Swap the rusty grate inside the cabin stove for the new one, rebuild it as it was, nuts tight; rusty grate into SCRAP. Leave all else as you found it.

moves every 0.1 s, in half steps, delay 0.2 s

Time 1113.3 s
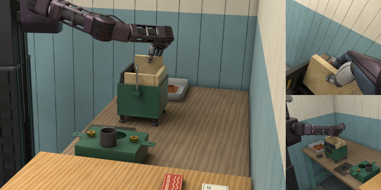C518 R510617729472592528505472596013t513525605i517552605m504550605r489546602l477547592e463573670

R495526508496500500500
R496516506496500500500
R496508504494500502500e504496504
R496504504494500502500e506492504
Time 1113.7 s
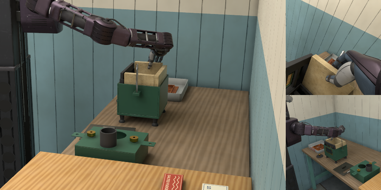C518 R509623730473593526505474597013t513525605i517552605m504550605r489547602l477547592e463577672

R498504504494500502500e504494504
R498504504494500502500e504496506
R496504504494500502500
Rt500526489i500483493m500496498
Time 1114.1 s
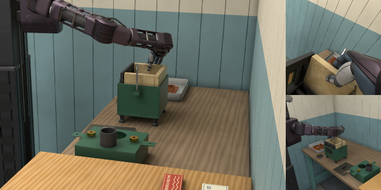C518 R509625731471593522505479598013t513525605i517552605m504550605r489547602l477547592e464576673

hold
hold
R500496502
hold
hold
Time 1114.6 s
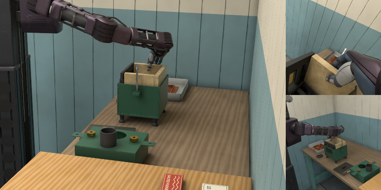C518 R509625731471594520505481598013t513525605i517552605m503550605r489546602l477547592e464575674

hold
R498496502
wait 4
R498498502t500514496i500491497m500498499r500498499
Rt501500500i500499500m500499500r500499500
Rt500498500i500502500m500502500r500502500l500502500
Rt500496500i500504500m500504500r500504500l500505500
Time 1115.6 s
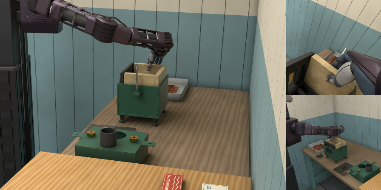C518 R509625731471594520505481598014t513525605i517552605m503550605r489547602l477547592e464575674

R498500502t499492500i500510500m500511500r500512500l500511500
Rt499494499m500509500l500510500
Rt500497500i500504500r500510500l500509500
Rl500506500
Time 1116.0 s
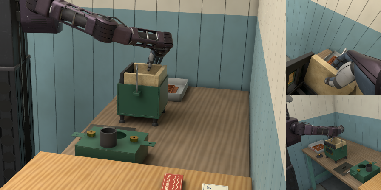C518 R509625731471594520505481598027t513518605i517559605m503557605r489554603l477555592e464575674

Rt500501500
hold
R498492502
R496478502
R496468502
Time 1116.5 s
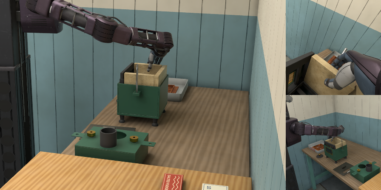C518 R509625731471594520505481598031t513517605i517561605m503560605r489562603l477562592e464575674

R498462502r500499500
R498470504
R498484504
hold
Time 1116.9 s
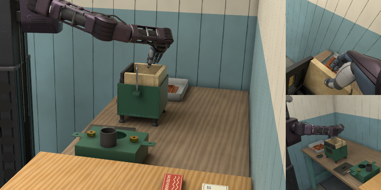C518 R509620731471594520505481598031t513518604i517561605m503560605r489562603l477563592e464573672

hold
hold
R496476502m500502500
R494452496t500501500i500499500m500501500l500499500
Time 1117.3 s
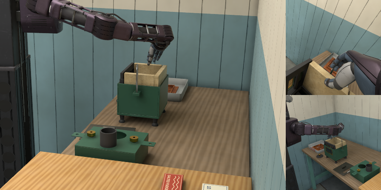C518 R509618731471594520505481598030t513518604i517561605m503560605r489561603l477563592e464572672

R486432477498498496500
R473428454496498494500m500499500e475458438
R462448427497498492500e458466421
R451476410495496490500e444480415
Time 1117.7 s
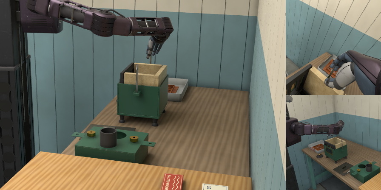C518 R507608728472594519504482598030t513518604i517560605m503561605r489561603l477562592e463569668

R448498400495496488500e436488417
R446506399495494488500
R445516401495494490500
R445522403493496489500
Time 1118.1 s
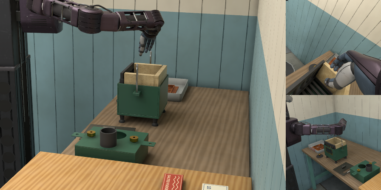C518 R498604709480597515501484599029t513519604i517560605m503560605r489561603l477562592e453563651

R445530405493496489500
R447538410495496490500
R447546410495494490500
R449552414495496490500
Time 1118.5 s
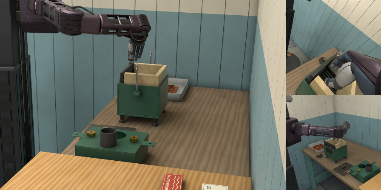C518 R489608691487598511497488599029t513519604i517560605m503560605r489561603l477562592e438563638

R450558418495496492500
R452566422495496492500
R457574428495496492500
R461584437495496492500e473506492
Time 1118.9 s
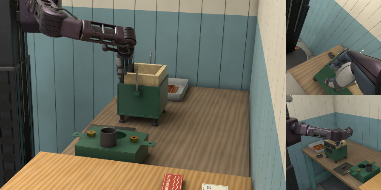C518 R477621671494600508493492599029t513519604i517560605m503560605r489561603l477562592e424563631

R468594449496498494500e490516499
R475600462496498496500e502528506
R484604475e515540513
R491600485498498498500e523544520
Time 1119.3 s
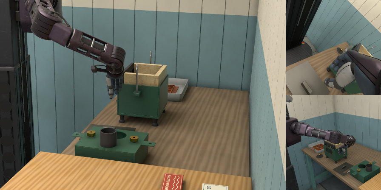C518 R470639658499600505491495599029t513519604i517560605m503560605r489561603l477562592e418565629

R494580494498500498500
R498556500
R498528502
R500510504
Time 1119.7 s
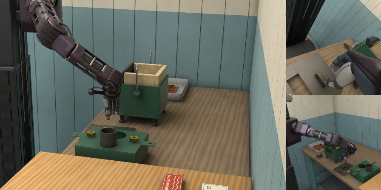C518 R468657655500600505490495599029t513519604i517560605m503560605r489561603l477562592e421574633

hold
hold
hold
hold
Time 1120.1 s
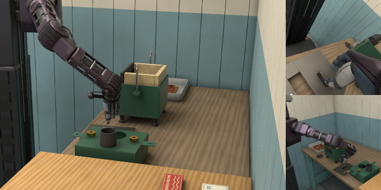C518 R469660655500600504490496599029t513519604i517560605m503560605r489561603l477562592e422576634

hold
R502498500
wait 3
R500514502
R500528502500498500500
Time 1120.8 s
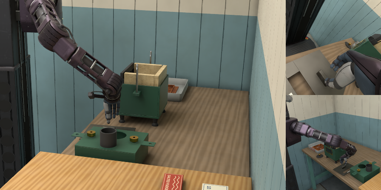C518 R469660655500600504490496599029t513519604i517560605m503560605r489561603l477562592e422576634

R500540502
R500540502
R500536502
R498530502
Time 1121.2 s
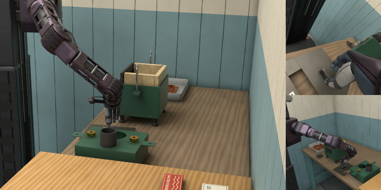C518 R469666655500600504489496599029t513519604i517560605m503560605r489561603l477562592e424579636

R498518502
hold
hold
Rt500505500i500495500m500495500r500494500l500495500
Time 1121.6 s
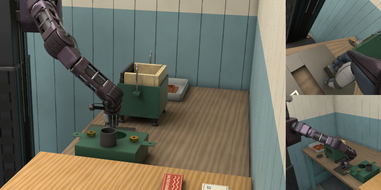C518 R469671655500600504489496599029t513519604i517560605m503560605r489561603l477562592e426584639

hold
Ri500494500m500495500r500494500l500495500
Rt500504500i500494500m500495500r500494500l500494500
Rt500504500i500494500m500495500r500494500l500494500
Ri500494500m500495500r500494499l500494500
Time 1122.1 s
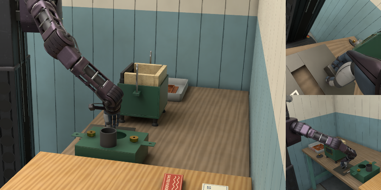C518 R469671655500600504489496599020t513523604i517555605m503555605r489555603l477557592e426584639

Rt500504500i500499499m500495500r500494499l500494500
Rt499504500m500495500r500494500l500494500
Rt499501500m500495500l501494500
Rt500507498i500493499m500498499l501498500
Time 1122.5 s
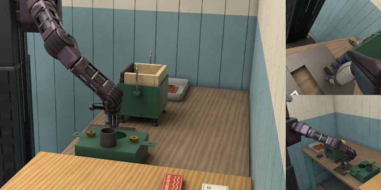C518 R469671655500600504489496599011t513527605i517551606m503549605r489548602l476549592e426584639

Rt503523490i500485495m501494496
Rt505536479i499478490m501490493r501496498
Rt506538476i499476488m501488493
Ri498476488r501493497l500499500
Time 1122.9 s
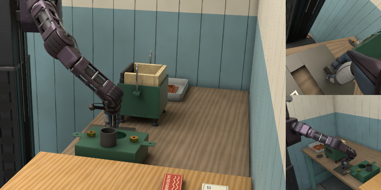C518 R469671655500600504489496599008t513529604i518551606m503548605r489544603l477545592e426584639

Rt503534479i498477489m501489494
Rt504535479m501488494
Rt504536477i498475488
Rt503534479i498477489r502495498
Rt501528486i498481492m499491496r501497498
Rt501527487i499482493r501496498
